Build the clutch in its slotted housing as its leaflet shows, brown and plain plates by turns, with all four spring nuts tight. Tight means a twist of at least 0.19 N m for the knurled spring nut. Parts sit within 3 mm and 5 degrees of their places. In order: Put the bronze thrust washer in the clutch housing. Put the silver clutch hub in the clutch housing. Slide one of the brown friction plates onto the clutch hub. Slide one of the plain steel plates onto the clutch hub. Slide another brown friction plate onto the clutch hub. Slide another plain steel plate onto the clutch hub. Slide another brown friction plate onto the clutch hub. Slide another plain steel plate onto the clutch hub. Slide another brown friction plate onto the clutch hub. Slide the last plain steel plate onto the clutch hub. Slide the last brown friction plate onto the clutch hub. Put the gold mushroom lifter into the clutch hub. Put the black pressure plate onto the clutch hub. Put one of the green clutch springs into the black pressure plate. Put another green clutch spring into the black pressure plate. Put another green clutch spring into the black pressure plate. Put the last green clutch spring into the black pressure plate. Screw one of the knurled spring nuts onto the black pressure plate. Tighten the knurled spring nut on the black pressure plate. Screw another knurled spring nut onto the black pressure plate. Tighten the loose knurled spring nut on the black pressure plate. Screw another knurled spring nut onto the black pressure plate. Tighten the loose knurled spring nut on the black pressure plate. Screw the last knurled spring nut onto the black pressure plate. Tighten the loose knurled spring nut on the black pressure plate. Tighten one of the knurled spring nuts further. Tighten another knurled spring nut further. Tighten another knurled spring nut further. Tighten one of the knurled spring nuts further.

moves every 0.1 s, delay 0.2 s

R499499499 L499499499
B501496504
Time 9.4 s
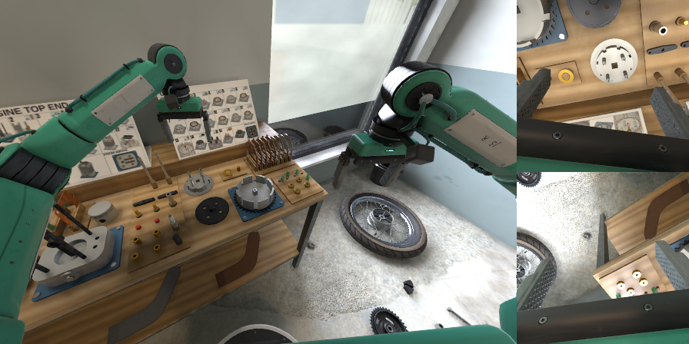C541 R561574324500600500400500493110e641559297 L445573373500600499400500494110e384555314

B505487513
B510475526
B515464538
B519455547
B523448554
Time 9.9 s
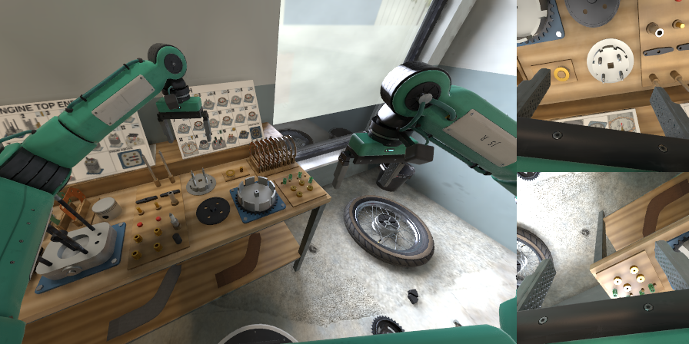C540 R561574324500600500400500493110e641560298 L446573373500600499400500494110e385555314

B525444558
B525443560
B524446558
L499499498 B522451552
B518458544
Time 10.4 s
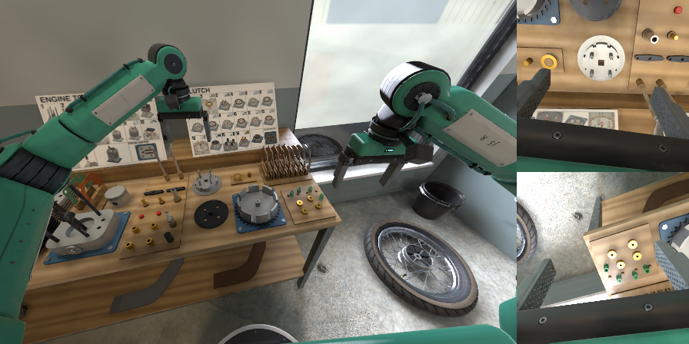C541 R561575324500600500400500493110e640559297 L445573373500600499400500494110e384555314

B513467534
B508479522
B503491510
hold
hold
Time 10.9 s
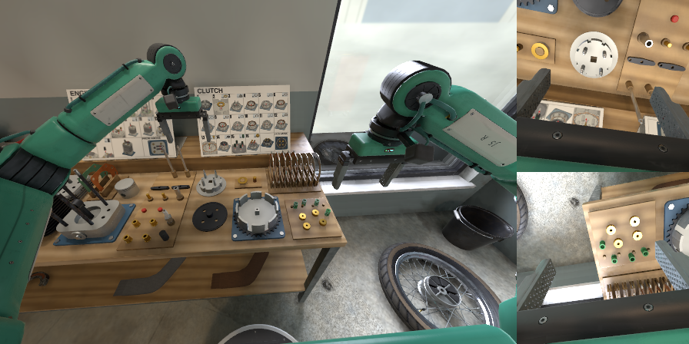C541 R560574323500600500400500493110e640559297 L445573372500600499400500494110e383555313

hold
hold
hold
hold
hold
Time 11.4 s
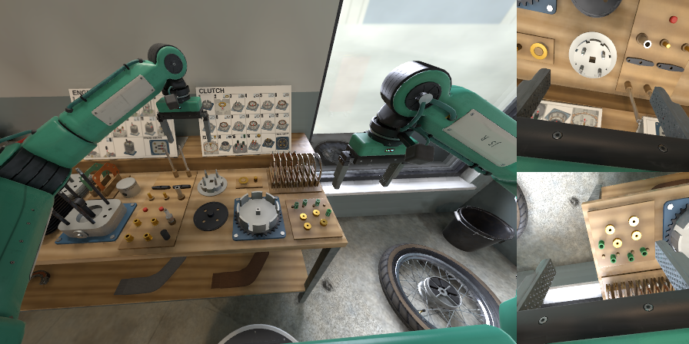C541 R561574324500600500400500493110e641559297 L445573373500600499400500494110e384555314

R490501507500500500460e494493507 L496502489e491497494
R480505516500501500460e489485514 L493506477e481494487
R469507524500505500460e481477521 L489510466e471488478
R462508529501509500500e475474525 L487513459e465483471
R460508532501514500500e470478527 L486514455501501500500e465479468
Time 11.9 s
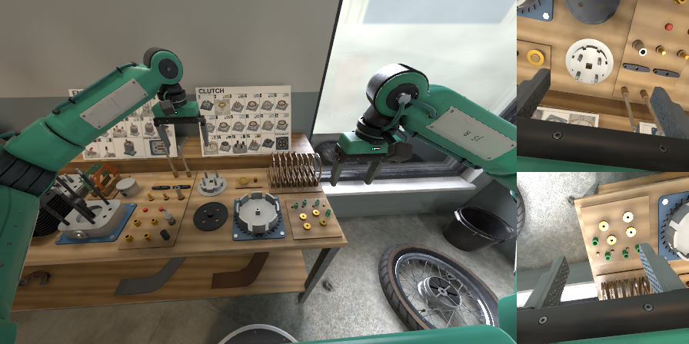C541 R551577332500600499400500498060e636553302 L442576362499600499400499494110e376552308

R461509533501517500500e467488529 L486514454e468481466
R462510533501519500500 L486514454e471493468
R462510533501519500500 L486514455e475502471
R461509532501519501500 L487514455
R461509532501519501500 L487513456
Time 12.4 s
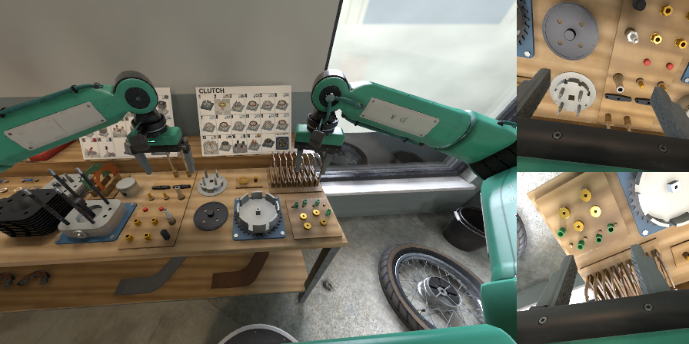C541 R530583350501600499405501530059e618547318 L435585338499600500400499494110e359546290

R461509532501519500500 L489511463
R461510533501518500500 L493508473500501500500
R461510533501518501500 L497504485
R462511532501519501500
R462510533501519501500
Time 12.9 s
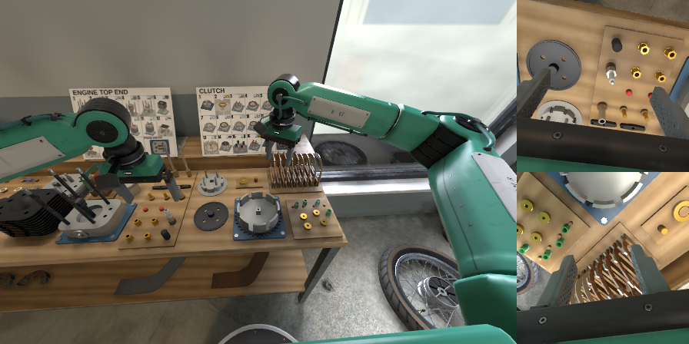C541 R511588367501600499419501558059e596547330 L431589324500600501400500495110e351550279

R462509533501519501500
R462510532501519500500 L500499499
R463513530501519500500
R469521525501519501500
R478530519501519501500
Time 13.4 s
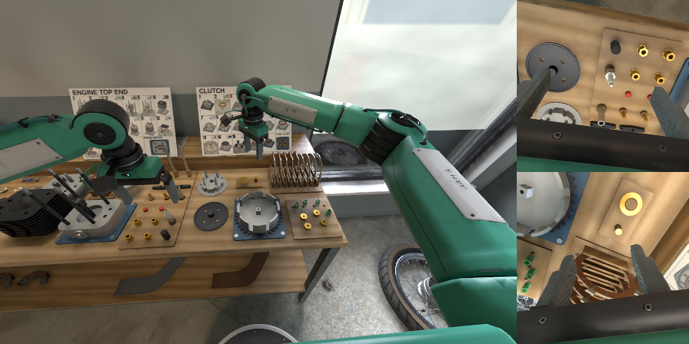C541 R491594385501600499445501583059e570549335 L431589324500600500400500495110e351550278

R488537511501519500500
R496541503501518500500
R500542500501518501500
R501541499501518501500
R501534499500516500500
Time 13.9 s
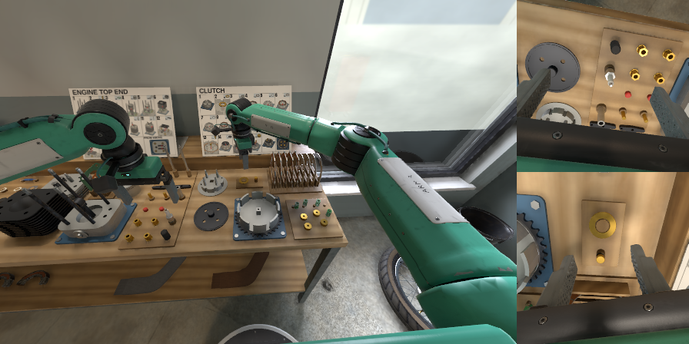C541 R484614390500600500477500597059e561559336 L431589324500600500400500495110e351550278

R501525498500512500500
R501513498501507500500
hold
hold
hold
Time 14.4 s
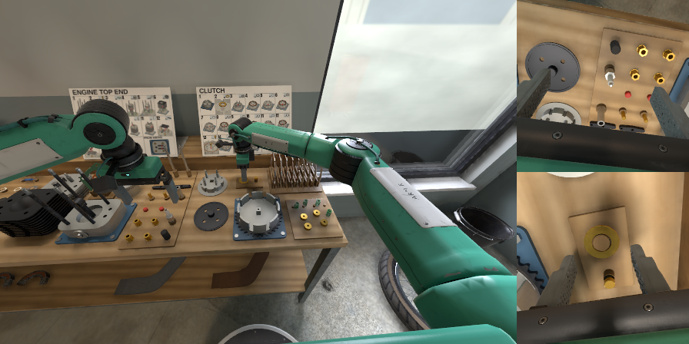C541 R484626390501600501496500600059e561565336 L431589324500600500400500495110e351550278

hold
R501498499 L502498499
hold
R502498499
hold
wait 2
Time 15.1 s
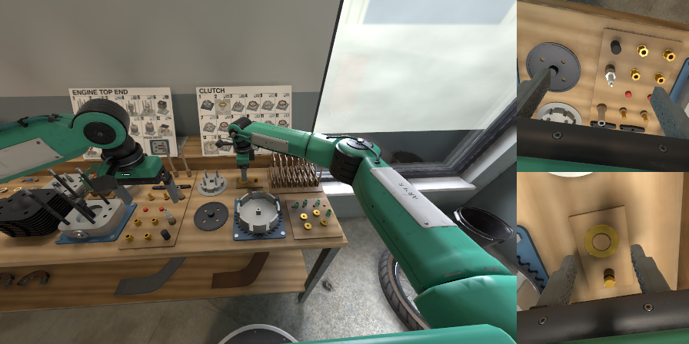C541 R484625390501600501495499600059e561565336 L431589324500600500400500495110e351550279

R498504498
R496510498
R496515498
R498517499
R500513499
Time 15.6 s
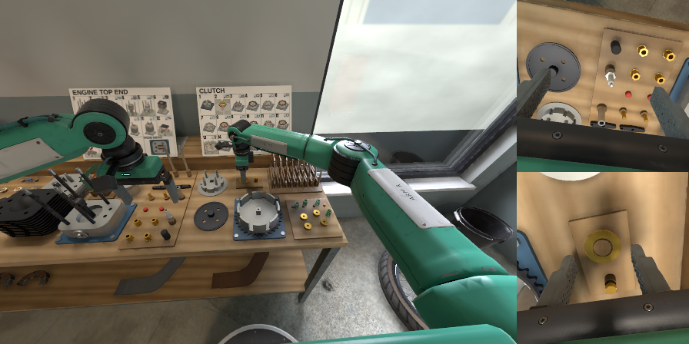C541 R482631390501600500495500600059e559567336 L431589324500600500400500495110e351550278

R501507499
R501502499500500501500
hold
hold
R501498499500500500470
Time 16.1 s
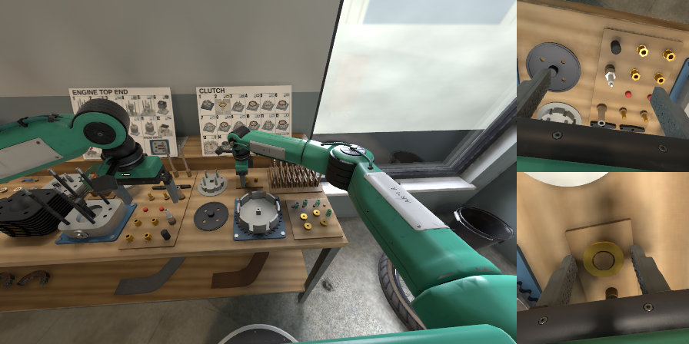C541 R482634390500600500495500600059e559569336 L431589324500600500400500495110e351550279

hold
hold
hold
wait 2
R501490499 L505502511
R501479499 L509505524
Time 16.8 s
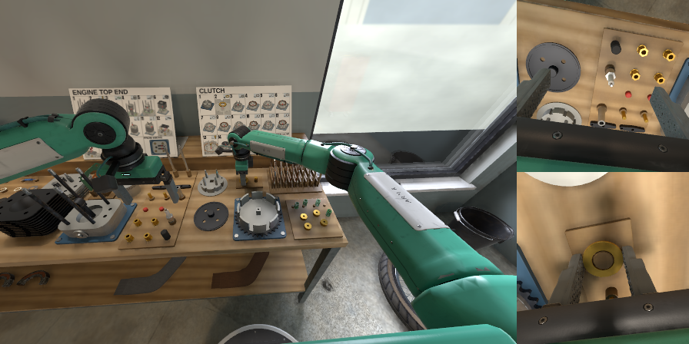C541 R482634390500600500495500600042e559569336 L431589324500600500400500495110e351550279

R502471498 L513508537
R503468493500502500500 L514510545e521501530
R507470481500512500500 L515510548500500499500e524501531
R513477468499525500500 L515509548e526503531
R518487457499537500500 L516510548e528505531
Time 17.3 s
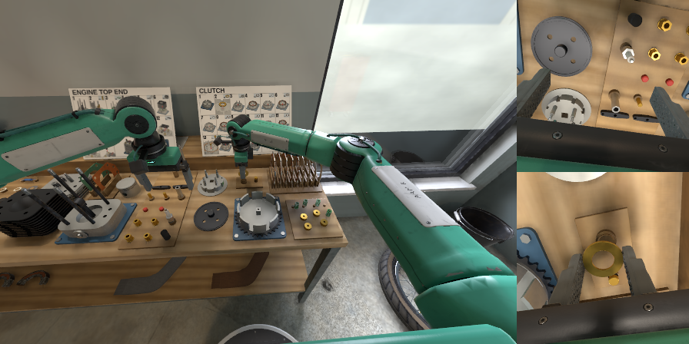C541 R484620386500600501503499600042e564562336 L437594344500600499400500495110e361550292

R520496450499545500500 L516511549e531504531
R521499447500549500500e536500495 L516511549
R521500446499550500500e533500494 L515511549
R521501446499550500500e531502493 L514513548
R520504449499548500500e527505493 L513518544
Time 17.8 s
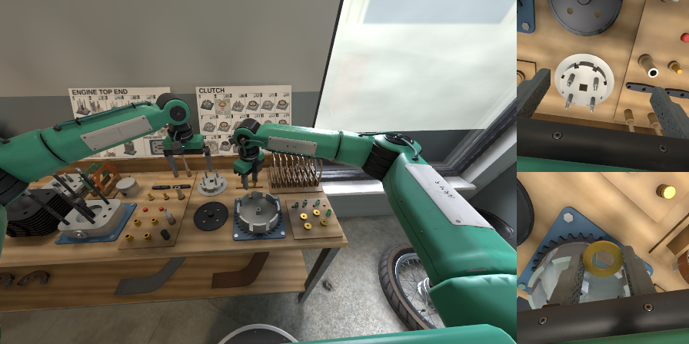C541 R494617360500600501575500566042e584561334 L445601371501600499400500495110e377552308

R514510464499541500500e517507495 L510526532
R508515480499532500500 L506533519
R503511491499518500500 L502532508
L501525501
R500500499500501500500 L501514499
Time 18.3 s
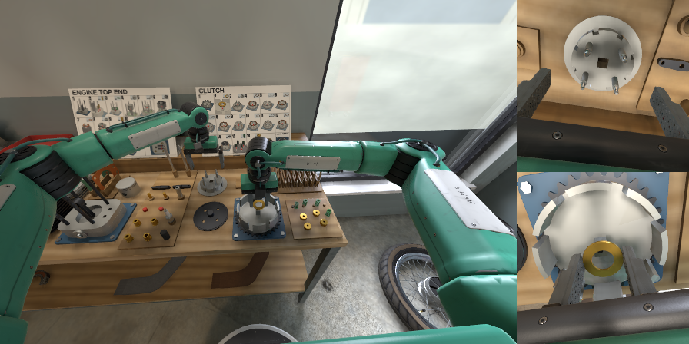C541 R500621344500600500600500506042e593563331 L449615386500600500400500495110e388559315

hold
L500499499500500500500
R500499499
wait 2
R500499499
L500499498
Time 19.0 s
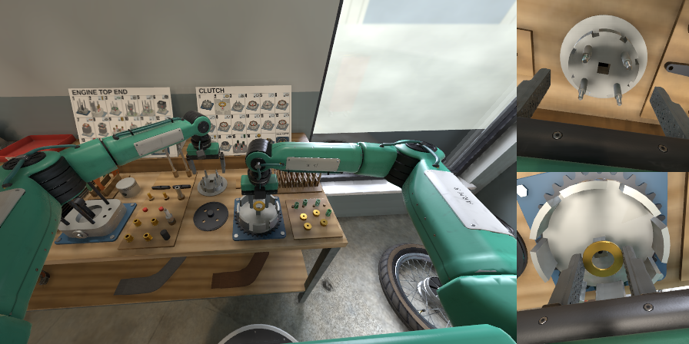C541 R500622344500600500600500505042e593564331 L449619386500600500400500495110e388561315

hold
R500499499
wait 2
R499501499 L500506499
R497503500 L500515500
R497507500 L499523500
R499510500 L499527500
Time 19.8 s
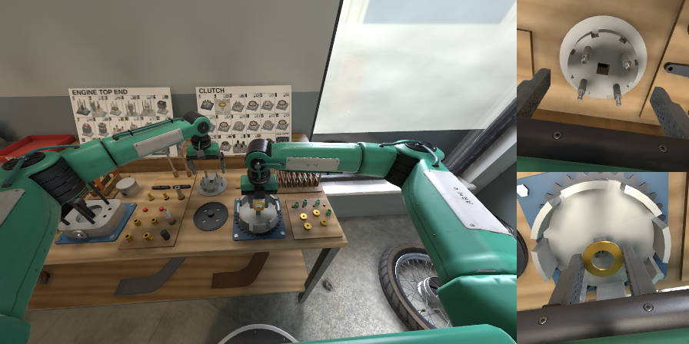C541 R499622344500600500600500505042e592564331 L449621386500600500400500495110e388563315

R500512499 L500528499
R501512499 L501525499
R501512499 L500517499e504506502
R500513498 L500509499500500500470
R499512498
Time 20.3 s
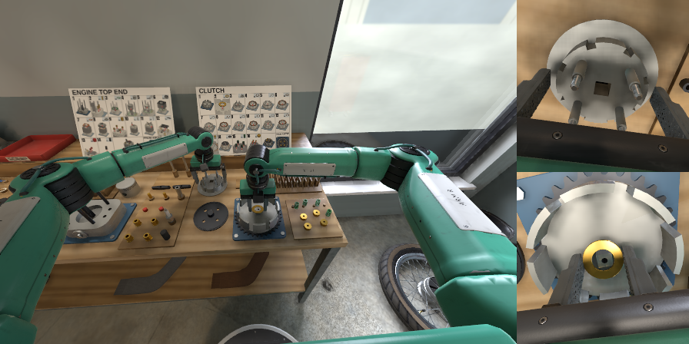C541 R499628345500600500600500505042e591567331 L449635387500600500400500495110e389569315

R499513497 L500501500
R500512497
hold
hold
hold
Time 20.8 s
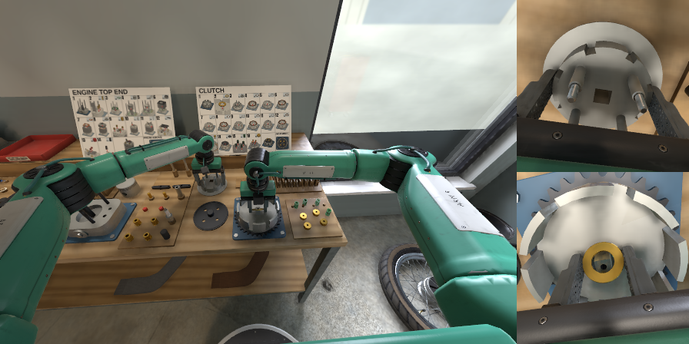C540 R499629346500600501600500505042e591568332 L448636387500600500400500495097e389569316

R500505498500500500500
R500502498
R500499498502500500500
R500497498504500500500
R500496498509500500500
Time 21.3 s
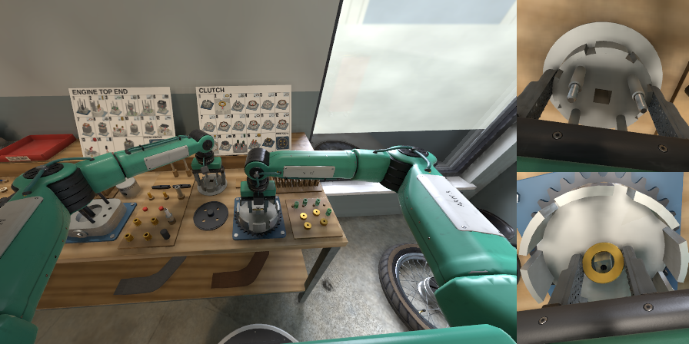C541 R499629345500600502600500505042e591568331 L449636387500600500400500495097e389568316

R500496498513500501500
R500498499516500501500
R500498499517500501500
R500498499518500501500
R500498499518500501500e497495501
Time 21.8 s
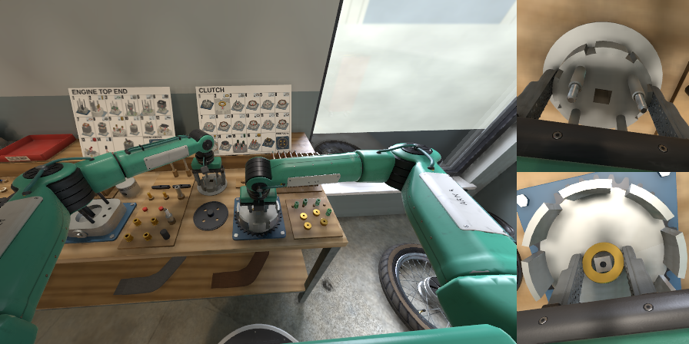C541 R499628345499596527600500505042e593565331 L449636387500600500400500495097e389568316

R500499499516500501500
R500499499514500500500
R500499499510500500500
R500499499506500500500
R500499499503500500500
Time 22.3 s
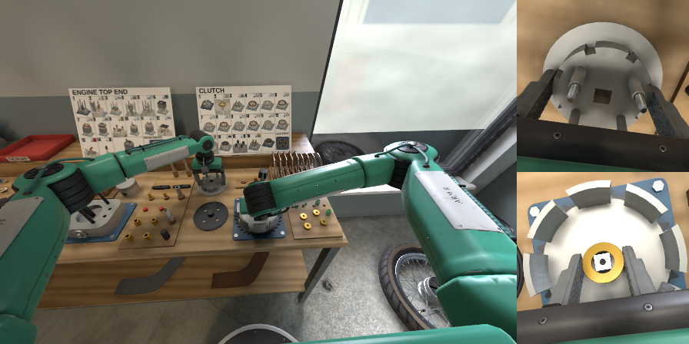C541 R499628346498585553600500505042e591565332 L449636387500600500400500495097e389569316

hold
hold
R500501499
R500503499
R500504499
R500503499500500500515
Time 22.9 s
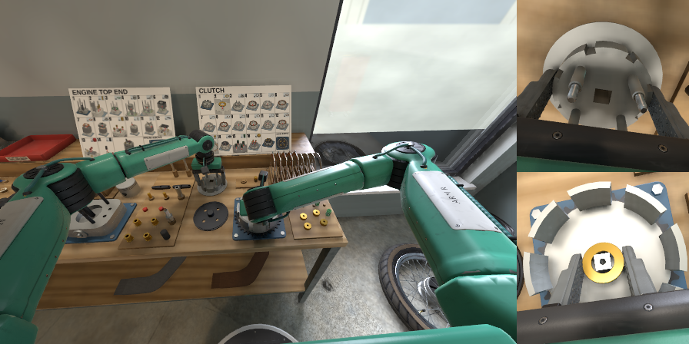C541 R499629346498583555600500505042e590566332 L449636387500600500400500495097e389569316

R500502499500500500514
hold
hold
R500498500
R500492499498500500500
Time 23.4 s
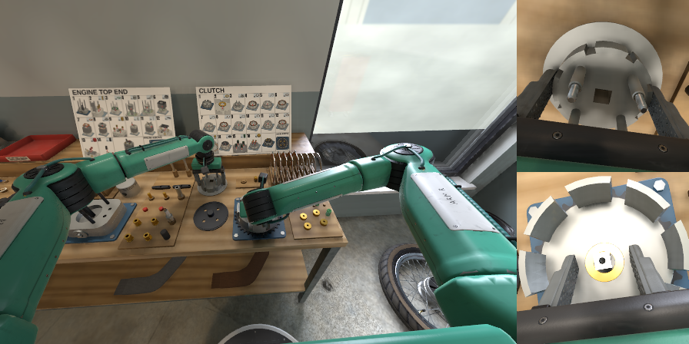C541 R499630346498583555600500505056e590566332 L449636387500600500400500495097e389569316

R501485498494500500500
R501477497490500500500
R500473496486500500500
R500471497484500499500e504482500
R501471499482500499461
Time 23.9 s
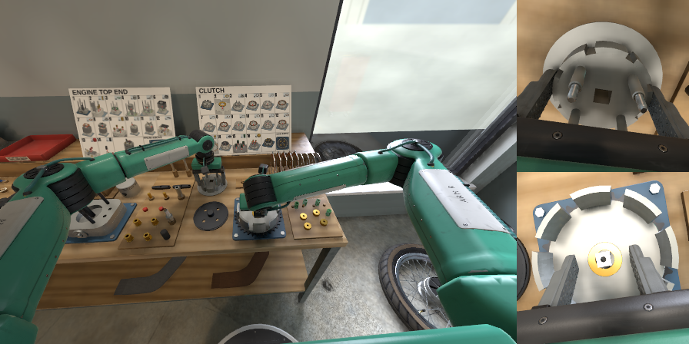C541 R499621345498590543600500505056e592561332 L449636387500600500400500496097e389569316

R502470504482500499500
R504469511482500499500
R507468523484500500500
R509469533487500500500
R510470539490500499500
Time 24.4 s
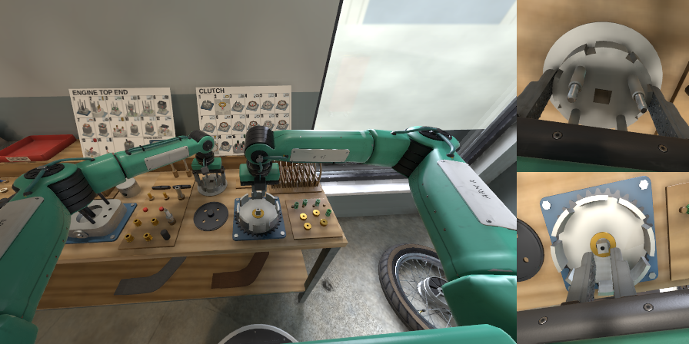C541 R501605350499599511600500505017e594554331 L449637387500600500400500496097e389569316

R510472541493500499500
R512478544497500500500
R514484546
R516494547
R517503546
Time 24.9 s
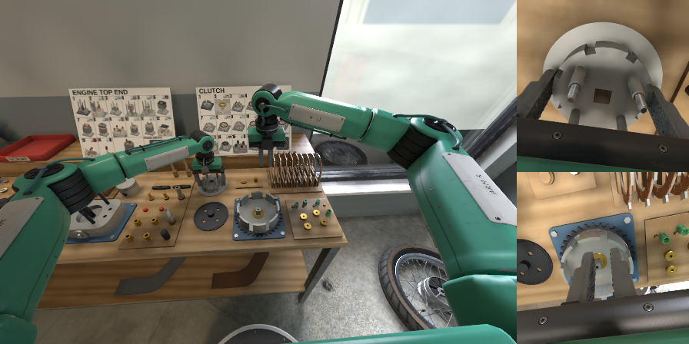C541 R507592374500600499600500505017e590549332 L449637387500600500400500496097e389569316

R516508539
R513508529
R507505516
hold
hold
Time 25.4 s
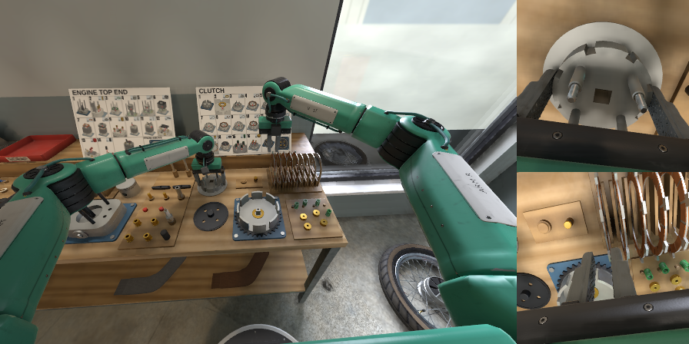C541 R514594392500600500600500505017e586550333 L449637387500600500400500496097e389569315

hold
R501506499500500500500 L500491499
R500512499 L500480499
R500518499 L500465499
R501521498 L500456498500501500500
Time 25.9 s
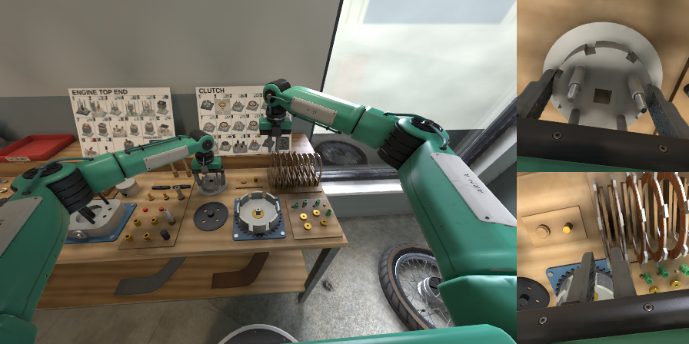C541 R514598392500600500600500505017e586551332 L449632386500600500400500495097e389567315

R501520498 L501453498500506500500
R501515499 L503456497501513500500
R500508499 L509460492501519500500
L518466485500523501500e506484503
L529477476500525501500e509488505
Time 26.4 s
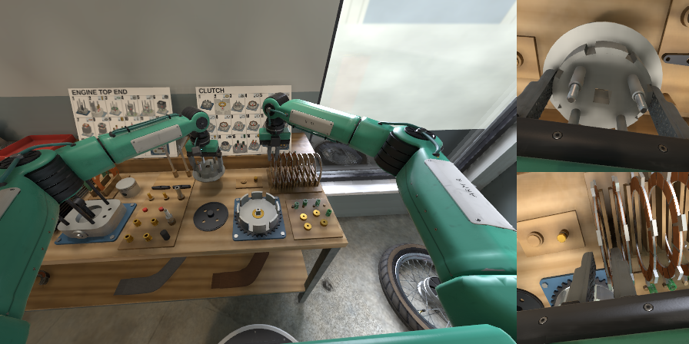C541 R514607392500600500600500505017e587556332 L451610384500600500402500518097e387558315

L537489470500525500500e508495504
L539496467500525500500e511499506
L539498467500525500500
L540498467500525500500
L540498467500524500500
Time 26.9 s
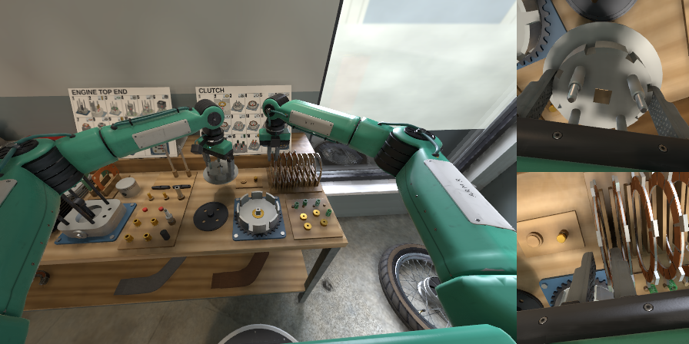C541 R514606392500600500600500505017e587556333 L471606368500600500421500561097e391554317

L540498467500524500500
L539498467500525500500
L539499467500525500500e525500510
L538502468500525500500e524500509
L530513474500525500500e520506507
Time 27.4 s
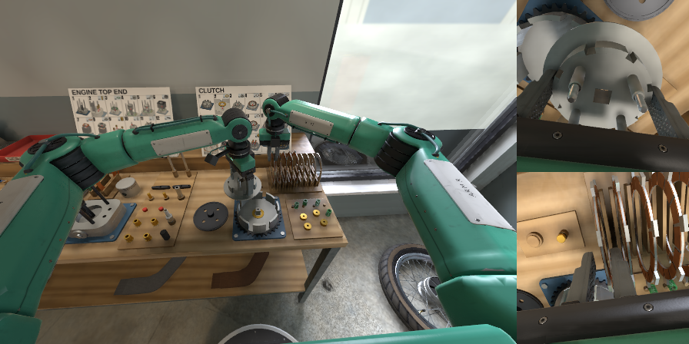C541 R514606392500600500600500505017e587556333 L490606352500600500454500589097e402555322

Re498498500 L520524482500524500500
L509526491500520500500
L502521497500515500500
R500500498 L499511499500509500500
L499502499
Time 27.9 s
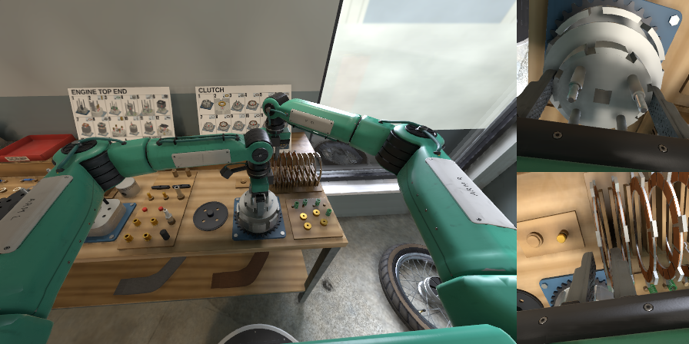C541 R514606392500600500600500505017e587555333 L500618344500600500494500600097e409560324

hold
hold
L499499500
L498501501
L498506500
L499511499
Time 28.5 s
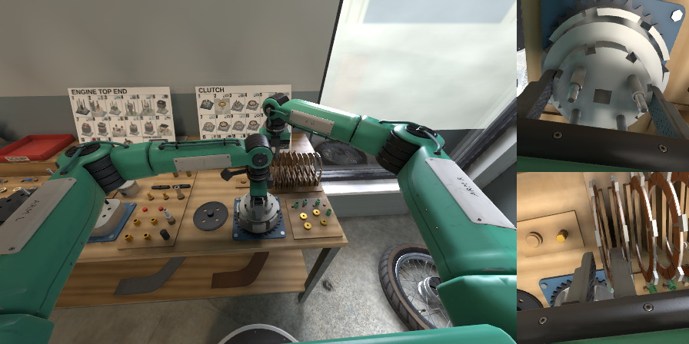C541 R514606392500600500600500505017e587555333 L499619344500600500495500600097e409561324

L499509499
L500506498
L500501498
hold
hold
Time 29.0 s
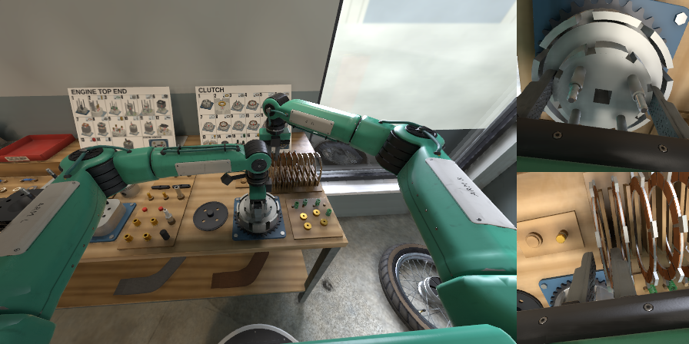C541 R514606392500600500600500505017e587555332 L499623345500600500495500600097e408563324

hold
L500499498
L500502499
L500503499
L500503499
hold
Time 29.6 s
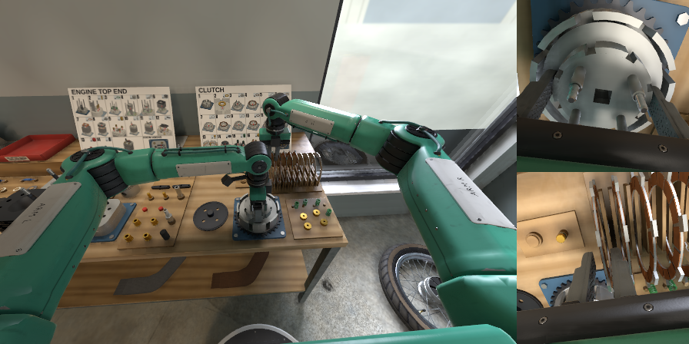C541 R514606392500600500600500505017e587555333 L499625345500600500495500600097e409564324

hold
hold
R500498498500500500483 L500499498
L500502498
R500499499 L500505498
L500506498
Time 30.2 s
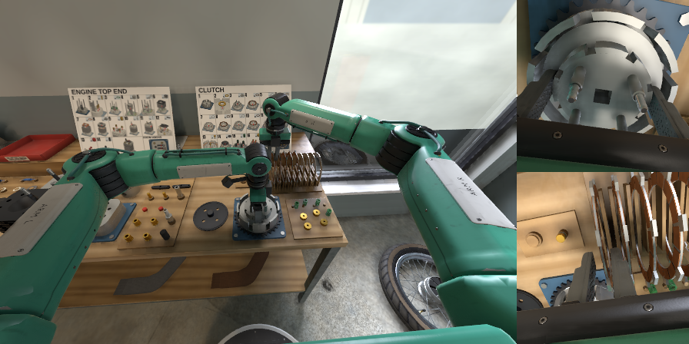C541 R514606392500600500600500505017e587555333 L499626345500600501495499600097e409565324

L500505498
R499497498 L500504498500500500514
R499490498 L500502498500500500507
R499479498
R499466497
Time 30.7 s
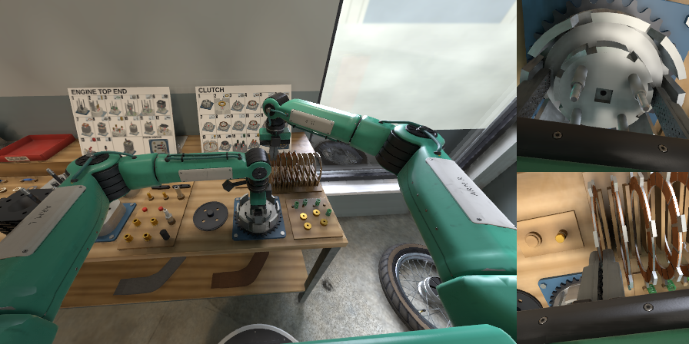C541 R514605392500600500600500505002e587554332 L499629345500600500495500600108e409567324

R499457495
R499450493
R500448491 L500498499
R500446490 L500490499
R501449489500500502500e500473495 L499480499
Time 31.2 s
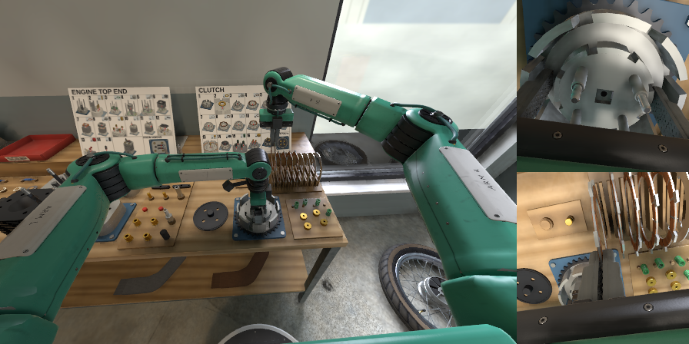C541 R514579389500600500600500505002e586543332 L499629345500600500495500600104e409567324

R506468483500500508500e520482491 L499471499
R512488477499500515500e540502488 L499465499500500500467
R516503475499500518500 L500463498500500498500
R516509476499500519500 L497462498500500495500
R515511476498500519500 L493465496501500489500
